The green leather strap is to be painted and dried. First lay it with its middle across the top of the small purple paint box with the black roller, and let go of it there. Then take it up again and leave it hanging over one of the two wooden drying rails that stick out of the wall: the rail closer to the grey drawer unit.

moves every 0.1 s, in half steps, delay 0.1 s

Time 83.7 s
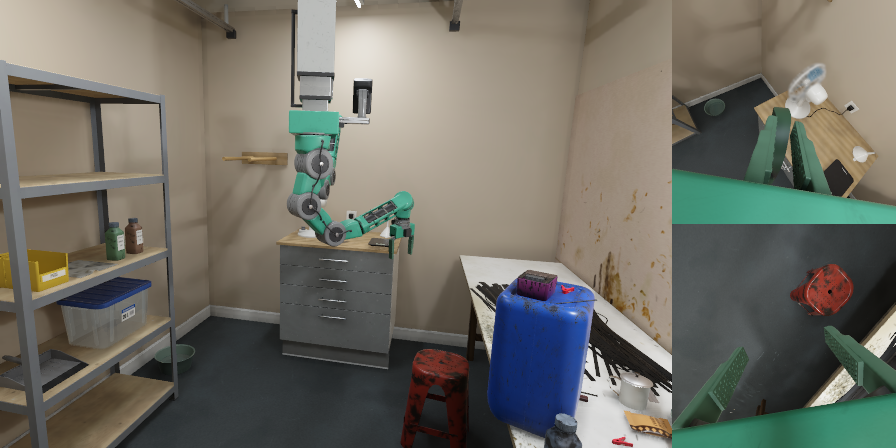C510 R579619712501599510580493560104e504583662 L465501911457566562582500557019e482537822

B530569575
B531571576
B530570575
B530569573
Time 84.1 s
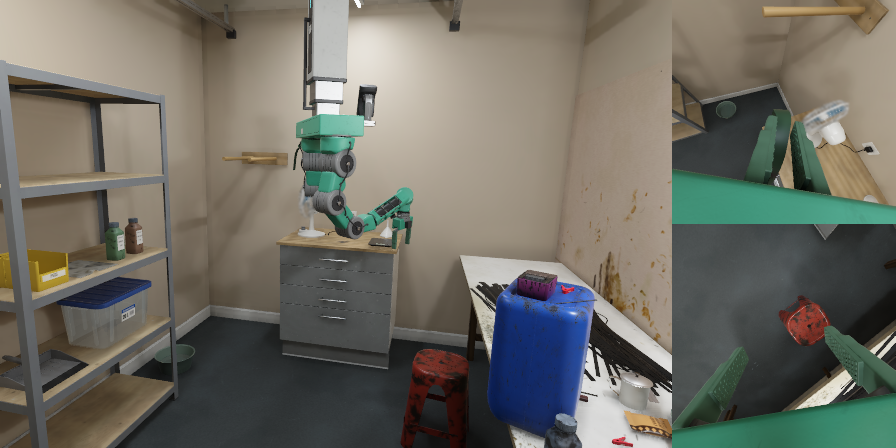C510 R584619764499599510565493576104e522583699 L430501934445566551568500573019e465537851

B529567572
B529566571
B528563568
B527559564
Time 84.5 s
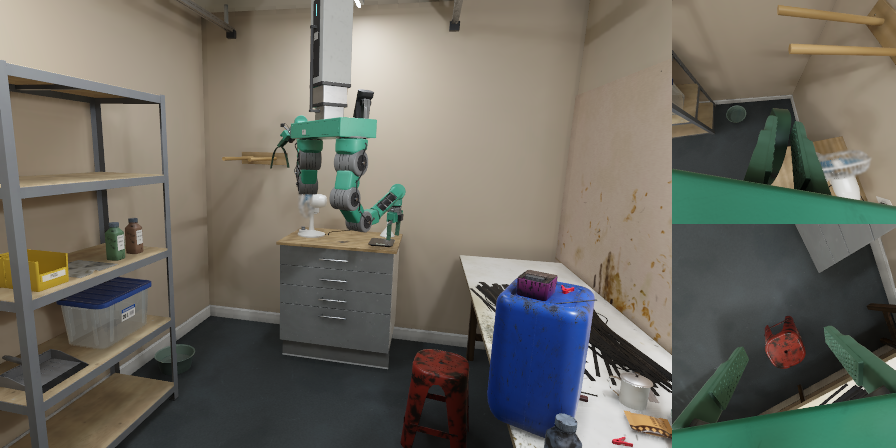C510 R580618808497599510550493586104e529583727 L397501946436566540554500584019e450537868

B525555559
B524551556
B522547551
B519541544
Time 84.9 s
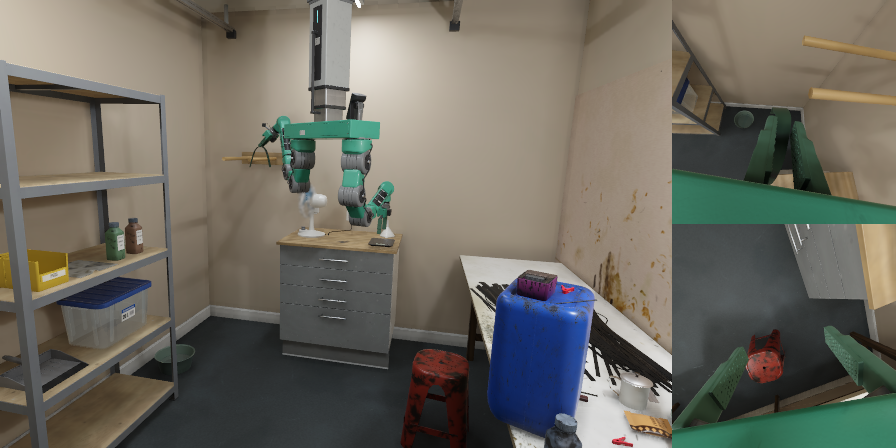C510 R566619853495599509533493594104e532583767 L361501953430566527536500593019e425537888

B516535538
B514529532
L500502498 B511523525
B508516518
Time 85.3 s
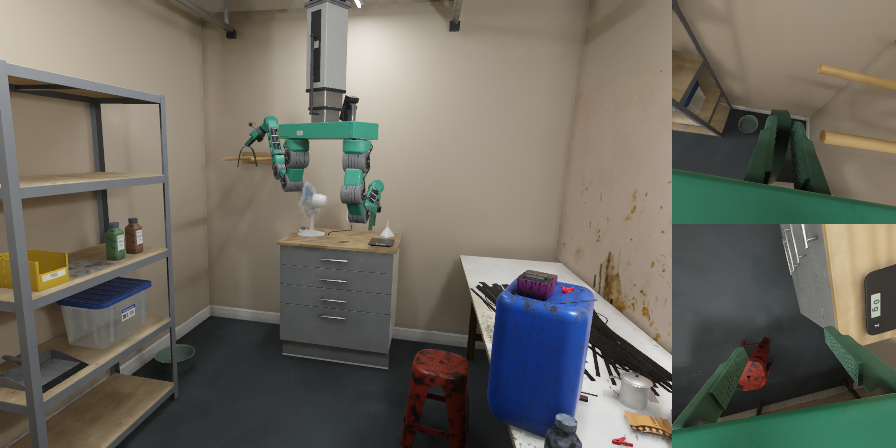C510 R555619875494599509523493597104e531583785 L340501954427566519526500597019e413537895

B505509511
hold
hold
hold
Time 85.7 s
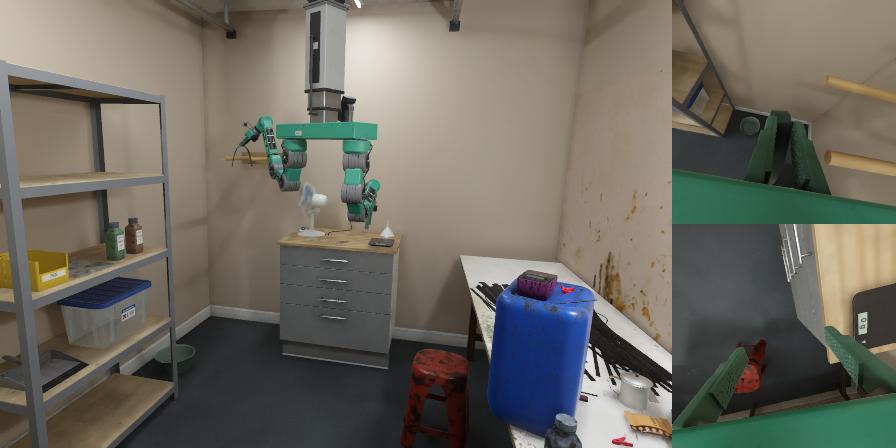C510 R553618881494599509520493598104e531583788 L335501953427566517523500597019e410537896

hold
hold
hold
hold
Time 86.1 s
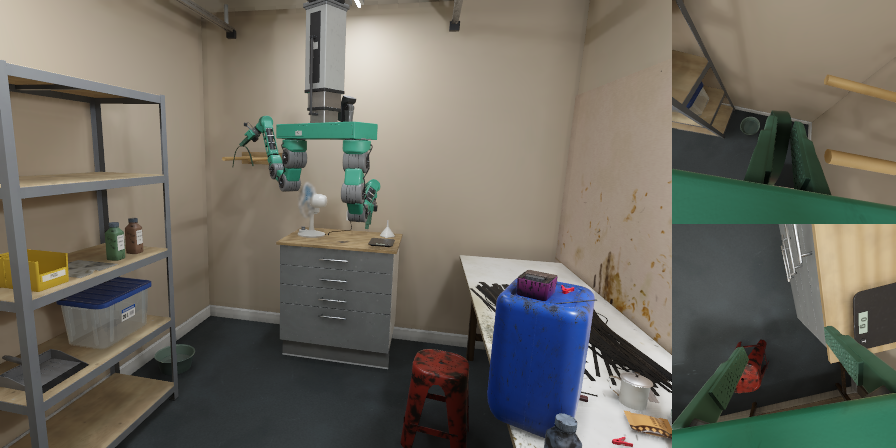C510 R553619880494599509520493598104e531583788 L335501953427566517524500597019e410537896

hold
hold
hold
hold
